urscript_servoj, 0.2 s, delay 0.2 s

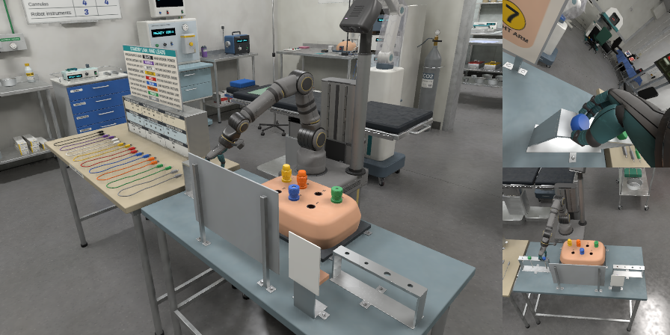R joints -1 9 -12 109 -21 28 35, 515 -106 163, 0 0 -100, 87 -50 0, 26, tips 12 18 105, 20 57 106, 5 57 106. Torso joints 472. Base. Camera 1272 984 757, -60 -69 -40, -74 67 -4
servoj([-0.0171, 0.1548, -0.2110, 1.9076, -0.3604, 0.4957, 0.6092])
rq_move(172)
set_thumb([0.012, 0.018, 0.105])
set_index([0.020, 0.057, 0.106])
set_middle([0.005, 0.057, 0.106])
set_torso([0.472])
set_base([0.000, 0.000, 0.0000])

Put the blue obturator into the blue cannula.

servoj([-0.0139, 0.1466, -0.2090, 1.9000, -0.3527, 0.5102, 0.5973])
rq_move(225)
set_thumb([0.014, 0.030, 0.102])
set_index([0.020, 0.051, 0.104])
set_middle([0.005, 0.050, 0.104])
